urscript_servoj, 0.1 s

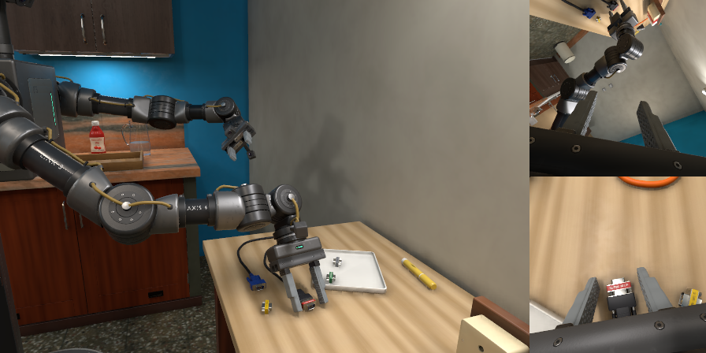R joints 49 26 -26 52 -14 -89 -84, 681 -520 17, 10 -58 -81, -98 -18 0, 52. L joints 78 2 -61 35 -65 45 -19, 644 -93 256, -16 -97 -16, 65 -23 72, 55. Torso joints 720. Camera 407 -1095 440, 29 92 -25, 96 -30 0
servoj([0.8590, 0.4458, -0.4600, 0.9043, -0.2462, -1.5538, -1.4743]) # right
rq_move(135) # right
servoj([1.3564, 0.0364, -1.0582, 0.6174, -1.1310, 0.7787, -0.3402]) # left
rq_move(128) # left
set_torso([0.720])

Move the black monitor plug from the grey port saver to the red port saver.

servoj([0.8559, 0.4462, -0.4480, 0.9362, -0.2537, -1.5839, -1.4746]) # right
servoj([1.3557, 0.0369, -1.0568, 0.6190, -1.1315, 0.7774, -0.3403]) # left
